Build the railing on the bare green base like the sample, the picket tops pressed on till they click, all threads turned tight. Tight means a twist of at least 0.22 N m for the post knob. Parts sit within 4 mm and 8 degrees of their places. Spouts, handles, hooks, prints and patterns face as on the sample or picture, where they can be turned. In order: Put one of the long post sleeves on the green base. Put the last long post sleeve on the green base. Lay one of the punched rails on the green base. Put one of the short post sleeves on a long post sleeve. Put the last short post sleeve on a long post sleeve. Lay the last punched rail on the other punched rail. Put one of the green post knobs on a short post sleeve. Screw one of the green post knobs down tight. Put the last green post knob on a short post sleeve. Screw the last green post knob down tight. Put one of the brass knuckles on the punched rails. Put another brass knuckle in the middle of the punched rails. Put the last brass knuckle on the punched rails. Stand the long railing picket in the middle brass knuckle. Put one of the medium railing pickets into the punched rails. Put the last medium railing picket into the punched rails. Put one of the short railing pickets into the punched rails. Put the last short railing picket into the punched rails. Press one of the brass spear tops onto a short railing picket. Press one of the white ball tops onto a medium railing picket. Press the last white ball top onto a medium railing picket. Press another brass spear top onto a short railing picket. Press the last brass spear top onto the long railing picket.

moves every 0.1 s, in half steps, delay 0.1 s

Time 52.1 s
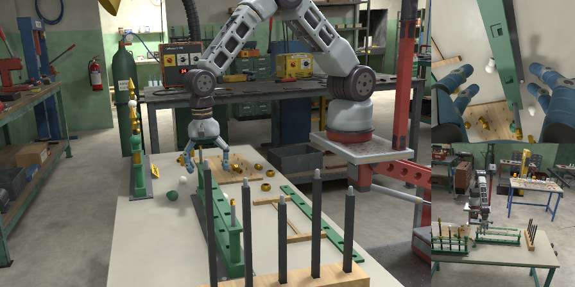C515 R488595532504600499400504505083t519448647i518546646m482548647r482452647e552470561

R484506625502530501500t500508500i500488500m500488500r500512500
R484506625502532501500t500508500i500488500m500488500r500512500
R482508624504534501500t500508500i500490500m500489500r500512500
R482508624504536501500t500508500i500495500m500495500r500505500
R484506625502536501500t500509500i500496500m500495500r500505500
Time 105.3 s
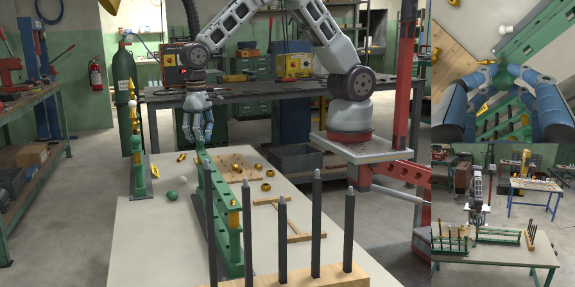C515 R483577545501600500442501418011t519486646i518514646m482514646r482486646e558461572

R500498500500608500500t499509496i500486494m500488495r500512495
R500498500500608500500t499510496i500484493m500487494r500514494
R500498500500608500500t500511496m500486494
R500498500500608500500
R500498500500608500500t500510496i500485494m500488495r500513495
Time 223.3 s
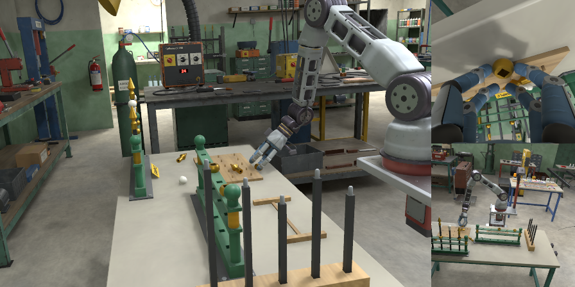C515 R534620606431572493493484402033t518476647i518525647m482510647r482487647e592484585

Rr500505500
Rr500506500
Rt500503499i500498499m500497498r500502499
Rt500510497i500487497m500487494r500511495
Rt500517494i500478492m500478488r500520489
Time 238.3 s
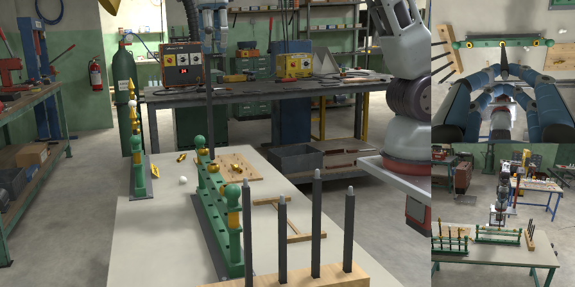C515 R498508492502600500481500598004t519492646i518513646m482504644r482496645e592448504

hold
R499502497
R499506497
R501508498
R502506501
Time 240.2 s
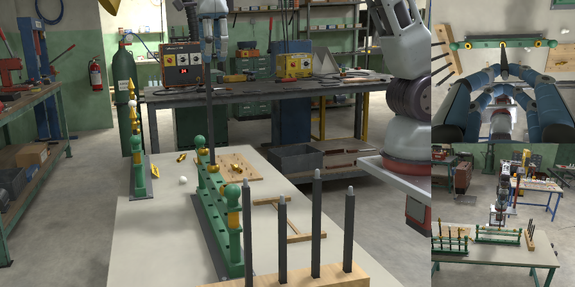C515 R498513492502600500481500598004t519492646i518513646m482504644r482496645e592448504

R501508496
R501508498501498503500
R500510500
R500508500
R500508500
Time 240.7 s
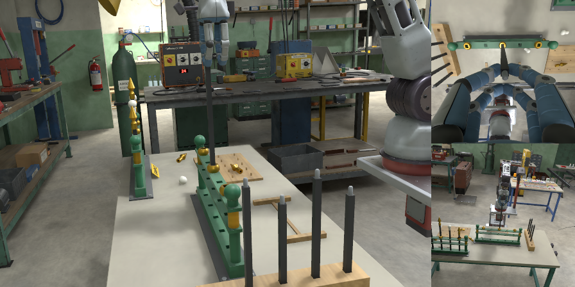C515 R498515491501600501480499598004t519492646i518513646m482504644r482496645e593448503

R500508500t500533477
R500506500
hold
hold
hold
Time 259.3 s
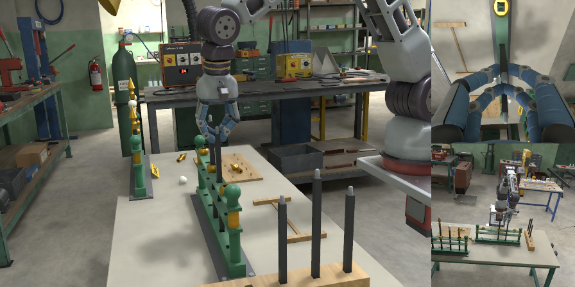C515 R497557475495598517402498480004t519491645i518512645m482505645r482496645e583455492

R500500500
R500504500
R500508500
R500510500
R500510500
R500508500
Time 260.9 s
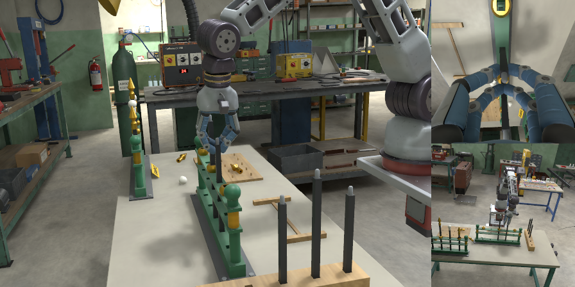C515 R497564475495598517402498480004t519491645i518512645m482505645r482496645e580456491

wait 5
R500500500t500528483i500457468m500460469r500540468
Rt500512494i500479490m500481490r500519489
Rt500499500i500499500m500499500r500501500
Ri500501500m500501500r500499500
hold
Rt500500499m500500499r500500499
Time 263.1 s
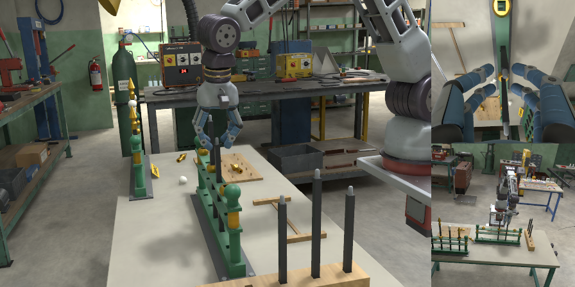C515 R497560475495599516402498480026t519479646i518521646m482520646r482479646e582455491

R555460423
R565480408
R572490402501500498500
R573492400
R570492401499500497500
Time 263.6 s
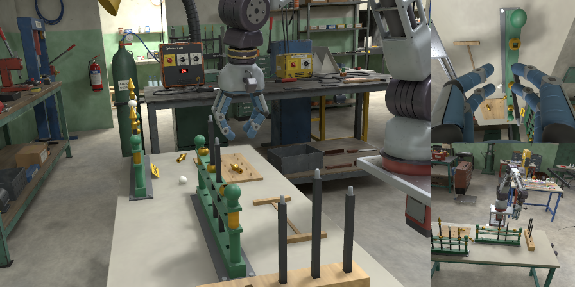C515 R512551454495598517402498480026t519479646i518521646m482522646r482479646e592451486

R570492401499500497500
R570492401
R570492401499502497500
R568496406
R560502414
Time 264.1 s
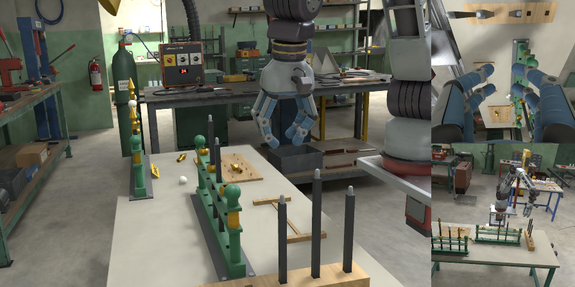C515 R531549427496598517402500481026t519479646i518521646m482522646r482479646e599451476

R540518443
R516536476
R503530497
R500512500
hold
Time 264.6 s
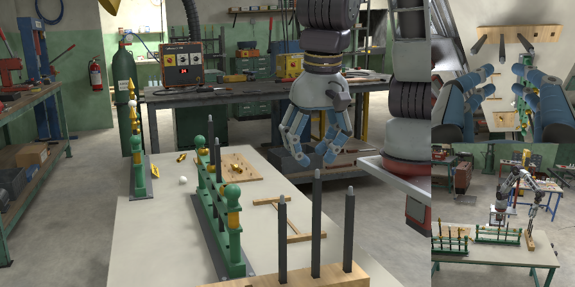C515 R540554415497598518402500481026t519479646i518521646m482522646r482479646e600453469

hold
hold
R500504500
R500516500
R500530500
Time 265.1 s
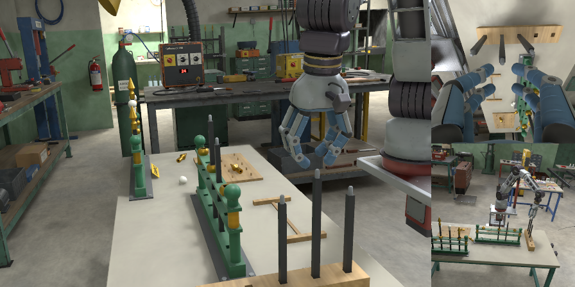C515 R540555414497598517402500481026t519479646i518521646m482522646r482479646e600454469

R500536500
R500538500
R500534500
R500528500501500498500
R500516500
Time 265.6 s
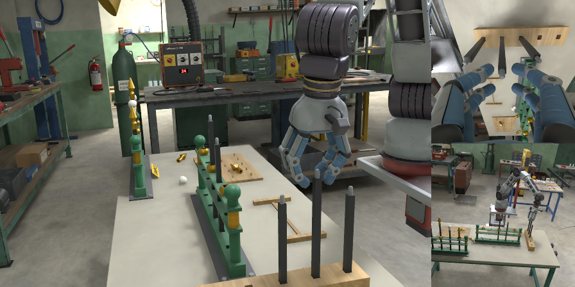C515 R540564415497598517402501481026t519479646i518521646m482522646r482479646e598456467

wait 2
Rt500501500i500499500m500499500r500501500
Rt500504500i500495500m500496500r500504500
Rt500504500
Rt500504500i500495500m500496500r500504500
Rt500504500i500495500m500496500r500504500
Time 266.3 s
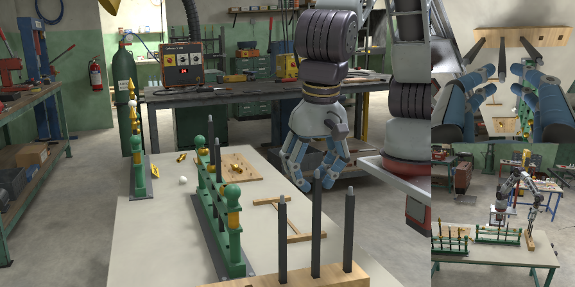C515 R540565415498598517402501481020t519482646i518518647m482519646r482481646e597456466

Rt500504500i500495500m500496500r500504500
Rt500504500i500495500m500496500r500504500
Rt500504500i500495500m500496500r500504500
Rt500499500i500499500m500496500r500504500
Rt500499500m500496500r500504500
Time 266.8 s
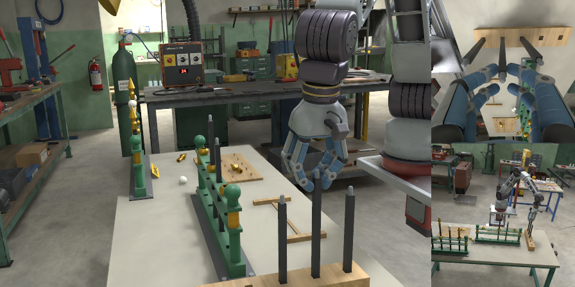C515 R540565415498598517402501481009t519487647i518512647m482514646r482487646e597456466

Ri500500499m500496500r500504500
Rm500496500r500504500
Rm500496500r500505500
Rm500496500r500505500
Rt500501500m500498500r500501500
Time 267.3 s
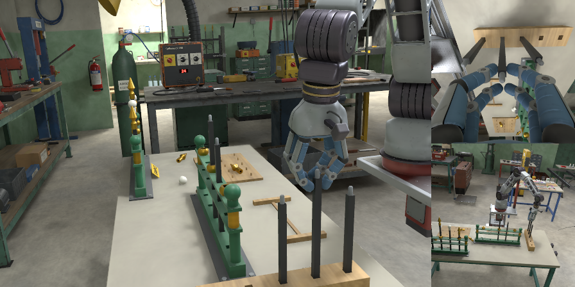C515 R540565415498598517402501481011t519486647i518513646m482508646r482492646e597456466

Rt500515493i500479490m500480489r500519489
Rt500529484i500461475m500463473r500537473
Rt500537475i500452460m500454458r500546457
Rt500535476i500453461m500455460r500545459
Rr500544460
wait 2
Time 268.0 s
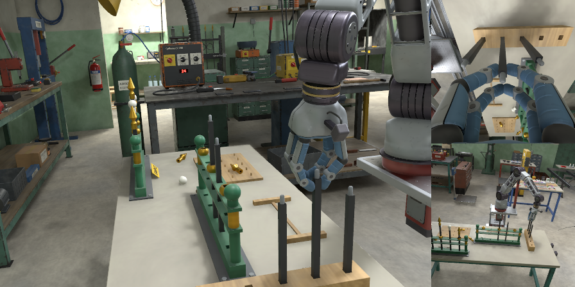C515 R540565415498598518402501481004t519489645i518510645m482505645r482496645e597456466

R500480500
R500460500
R500436500
R501418503
R501404513500504500500
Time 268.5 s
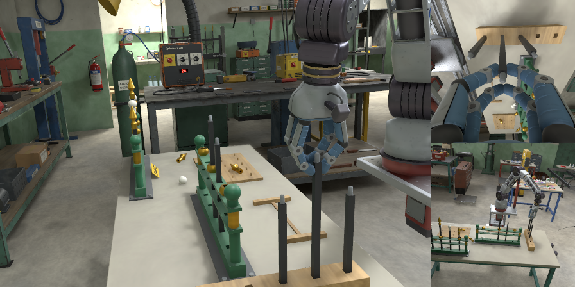C515 R540555415498598518402501481004t519490645i518510645m482505645r482496645e599455468

R500402526499508502500
R501410539497512501500
R502418548498518499500
R503428564498526499500
R502434576497532501500
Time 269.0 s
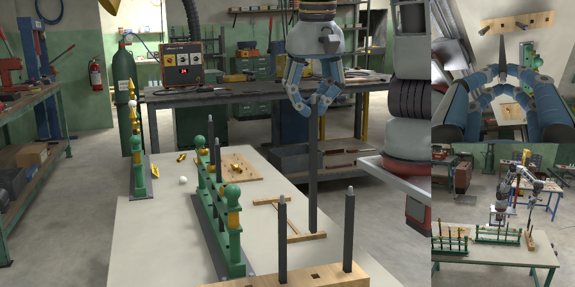C515 R540532424499599516400500492004t519490645i518510645m482505645r482496645e606448479

R498442592497538501500
R492452600498544499500
R486464604498548499500
R482476605498550499500
R472486607498554499500
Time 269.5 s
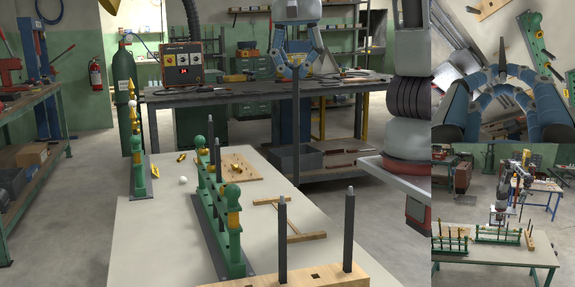C515 R538519450504599513405500531004t519490645i518510645m482505645r482496645e614443494

R463494608498556499500
R454498604500554500500
R448498604501554498500
R438498600501554498500
R430498595503550499500
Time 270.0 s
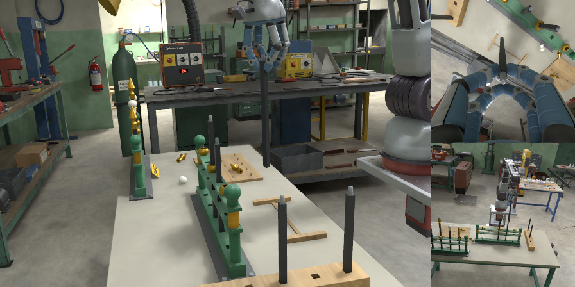C515 R527517479512599507433502574004t519490645i518510645m482505645r482496645e612442502

R424498588503546497500
R419498584503544497500
R420498576503538499500
R424498566503530499500
R433498553503524499500
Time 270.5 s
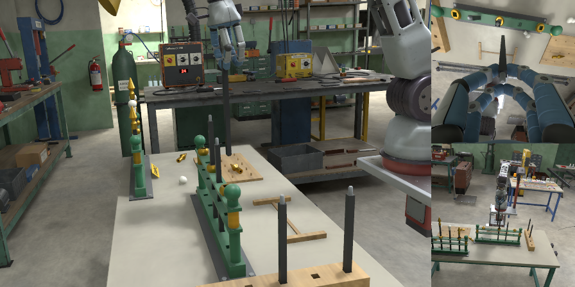C515 R507517502516599504468502595004t519490645i518510645m482505645r482496645e594448506

R445500540503518499500
R458502529502512501500
R468508522500508500500
R481518514500504500500
R491528507
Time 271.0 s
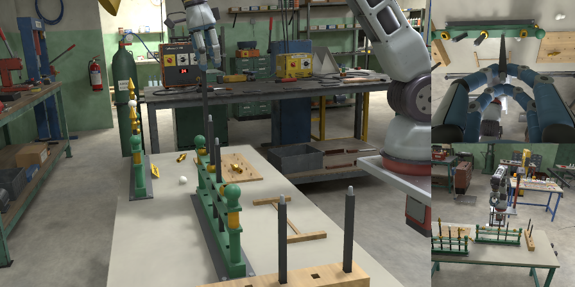C515 R494519511518598502481501598004t519490645i518510645m482505645r482496645e580455509

R498520499
hold
hold
hold
hold
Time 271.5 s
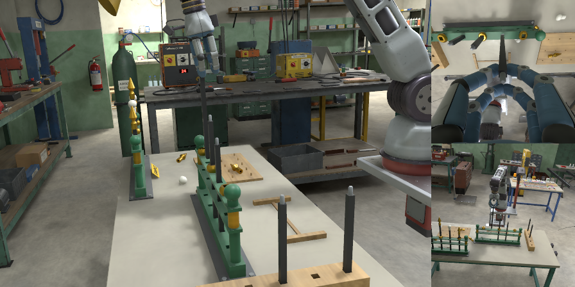C515 R494523511518598503481501598004t519490645i518510645m482505645r482496645e578456509

R501502503
R502506505
R501508503
R500508500
R500508500
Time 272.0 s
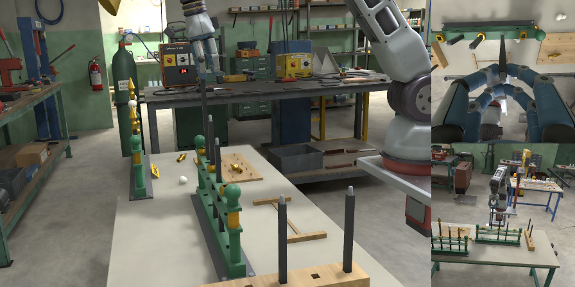C515 R494524512518598503481501598004t519490645i518510645m482505645r482496645e579455509

R501506503
R501506503
R501506503
R500506500
R500506500
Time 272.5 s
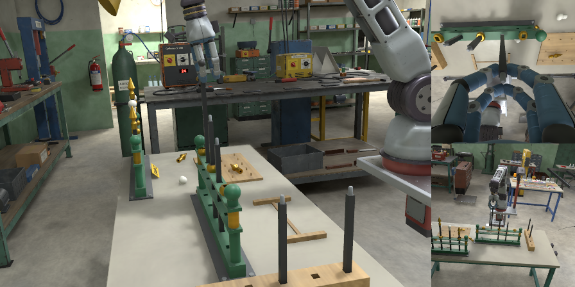C515 R494527512518598503481501598004t519490645i518510645m482505645r482496645e579455510

R500506500
R500506500
hold
hold
hold
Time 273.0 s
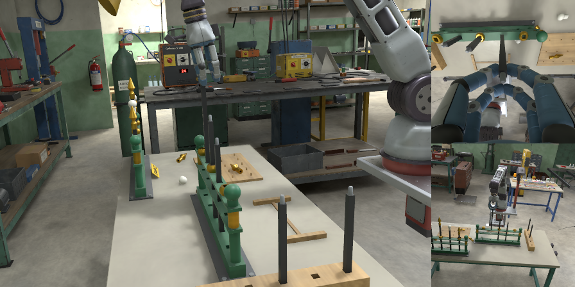C515 R494528512518598503481501598004t519490645i518510645m482505645r482496645e578455510

R500520500
R501544498
R499560497
R499562497502500501500
R501564498
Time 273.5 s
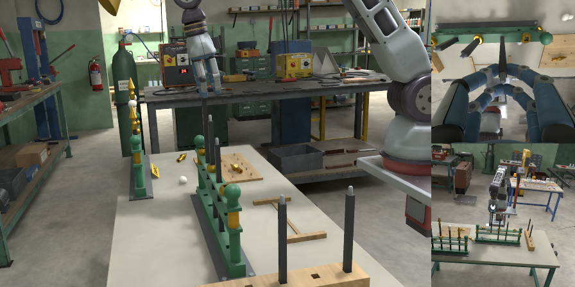C515 R494538512518598503481501598004t519490645i518510645m482505645r482496645e577456509

R501564498t500533478i500453460
R501558498
R501554498
R500544500
R498534499
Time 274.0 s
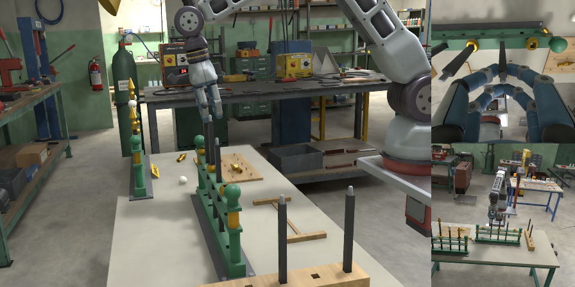C515 R495555512518598503481500598004t519489645i518510645m482505645r482496645e574459509

R500516500
hold
hold
hold
hold
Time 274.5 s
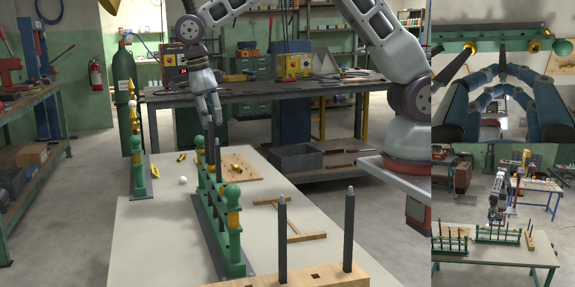C515 R495558512518598503481500598004t519490645i518510645m482505645r482496645e572460509

R500502500
R500506500
R500508500
R500508500
R500510500
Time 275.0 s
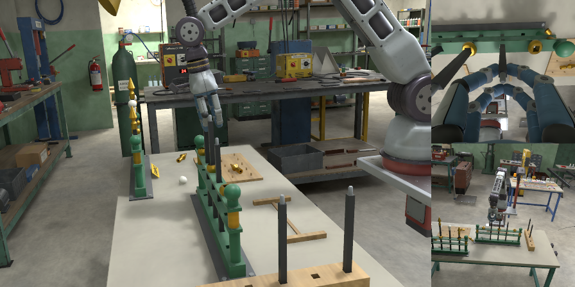C515 R495560512518598503481500598004t519489645i518510645m482505645r482496645e572460509

R500510500
R500508500
R500508500
R500508500
R500508500
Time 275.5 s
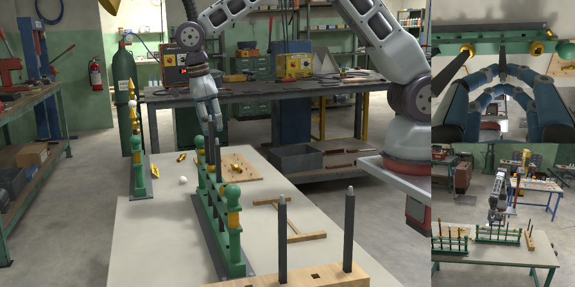C515 R495563512518598503481500598004t519489645i518510645m482505645r482496645e571461509

R500508500
R500508500
R500508500
R498508499
R500498500
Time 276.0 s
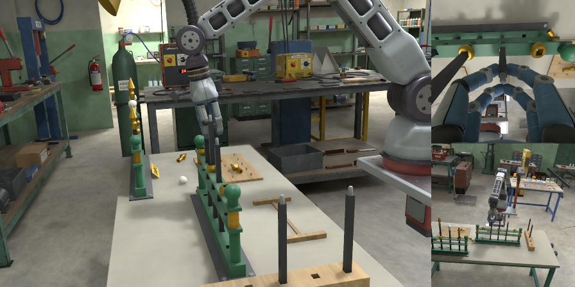C515 R494565512518598503481500598004t519490645i518510645m482505645r482496645e570461509

hold
hold
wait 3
R500500500t499530481i501456465m500459466r500541465
Rt500515493i501477488m500478488r500522488
Rt501500500i500499500m500499500r500501500
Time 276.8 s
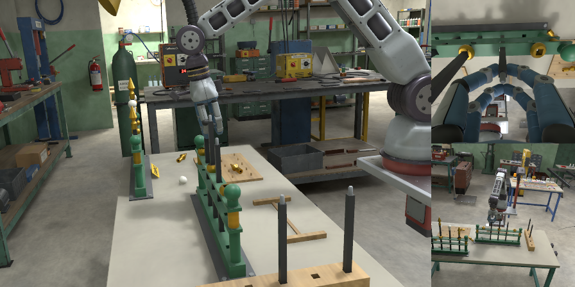C515 R495564512518598503481500598004t519489645i518510645m482505645r482496645e570461509

Rt501499500i500501500m500501500r500499500
hold
R500502500t500500499m500500499r500500499
Rt500499499i500501499m500501499r500499499
Rt499495500i500505500m500505500r500495500
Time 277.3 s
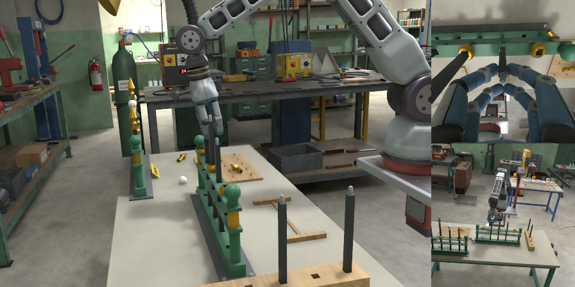C515 R495564512518598503481500598010t519487646i518513646m482507646r482493646e570461509

Rt499490501i500510501m500512501r500487501
hold
Rt500496501i500504501m500509501r500491501
Rr500495500
Rt500502500
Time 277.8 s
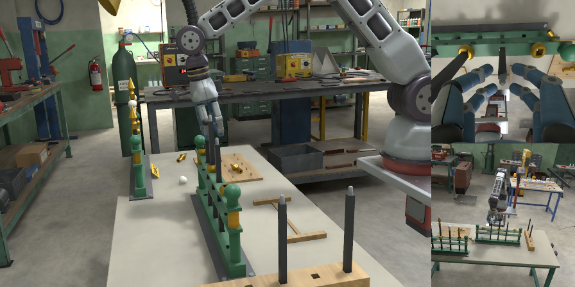C515 R495565512518598503481500598028t518477646i518521646m482519646r482481646e570461509

R500480500
R501454498t500501500i500501500m500501500
R524446477499492502500
R556454447499482502500t500499500
R580468424499470502500
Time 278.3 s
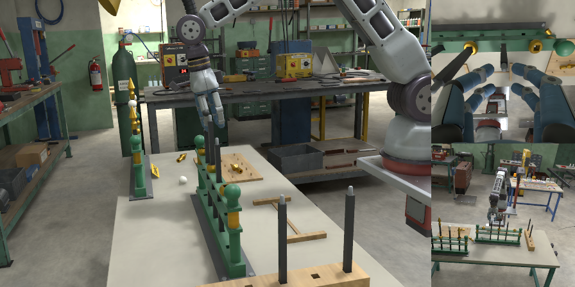C515 R496557510517598503479500598026t518479647i518521647m482521647r482479646e574458508

R588490410497458503500
R587500401497448503500
R579500394497442503500
R567500387499438502500
R557500380499434502500
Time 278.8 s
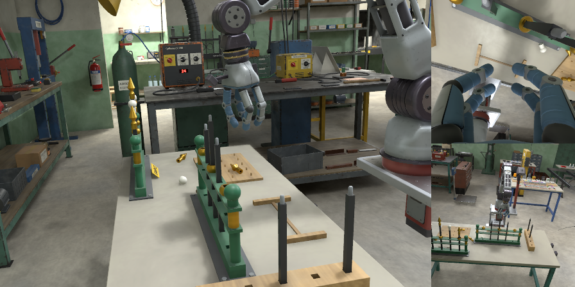C515 R518553485512599508442500581027t518478647i518522647m482521647r482479646e594448500

R546502374500430500500
R536502372500430500500
R522506369500432500500
R512508369503436499500
R499512368503442499500
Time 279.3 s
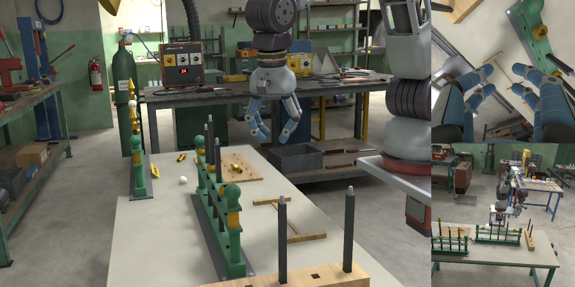C515 R529554451503599514405499530027t518478647i518522647m482521647r482479646e600448487

R487516370503448499500
R479520375503456499500
R475524384503466499500
R483532420501480498500
R491544462500492500500
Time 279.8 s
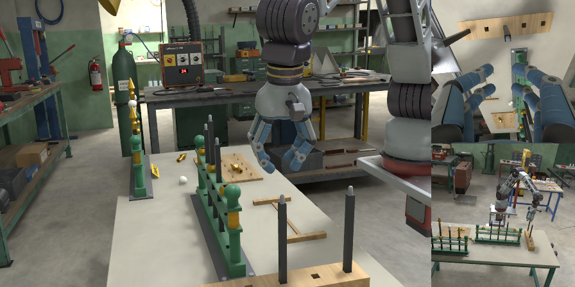C515 R525558417498598518401500485027t518478647i518522647m482521647r482479646e591459467

R497534490
hold
R499502502
hold
hold
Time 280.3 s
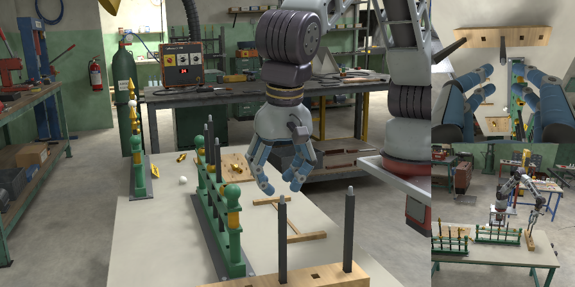C515 R524565412497598518402500481027t518478647i518522647m482521647r482479646e588463462

R500510500
R497526501
R497536501
R498536499498500499500
R500534500
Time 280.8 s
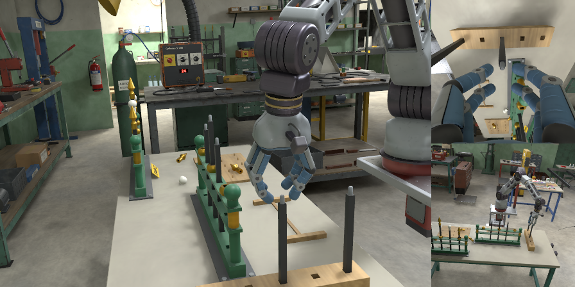C515 R524570412497598518402501481027t518478647i518522647m482521647r482479646e587464461

R499532502
R500520500
hold
hold
R500500500t500502500i500497500m500498500r500502500
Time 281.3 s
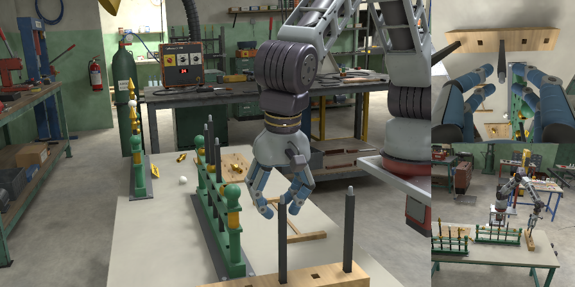C515 R524576412497599517402501481027t518478647i518522647m482521647r482479646e585466459

Rt500505500i500495500m500495500r500504500
Ri500495500
Rt500505500i500495500m500495500r500504500
Rt500505500i500495500m500495500r500504500
Rt500505500i500495500m500495500r500504500
Rt500505500i500495500m500495500r500504500
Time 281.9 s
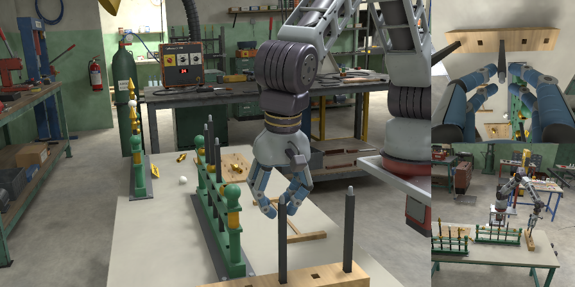C515 R524576412497599517402501481015t518485647i518515647m482515647r482484646e585466459

Rt500505500i500494500m500495500r500504500
Rt500499500i500499500m500495500r500504501
Rt500499499m500495500r500504500
Rm500495500r500505500
Rm500496500r500506500
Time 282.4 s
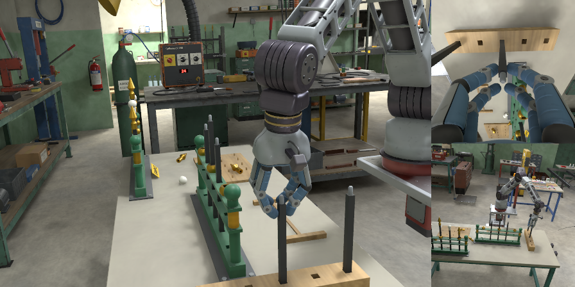C515 R524576412497599517402501481010t518486647i518513648m482508647r482489647e585466460

Rr500505500
Rt500510496i500484493m500486493r500514493
Rt500524488i500465479m500467477r500532478
Rt500535477i500452461m500454458r500544460
Rt500535476i500452460m500454457r500544459
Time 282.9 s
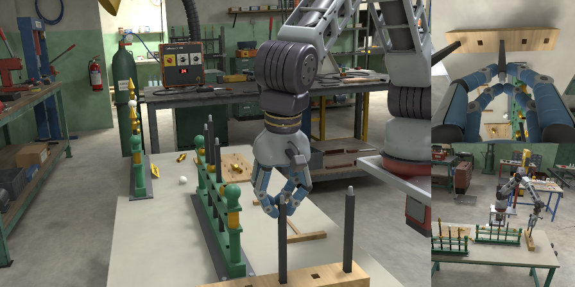C515 R524576412497599517402501481005t518488646i518510646m482505646r482495646e585466459

Rt500535476m500454458r500544460
Ri500452460
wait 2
R500480500
R500460500
R502438501
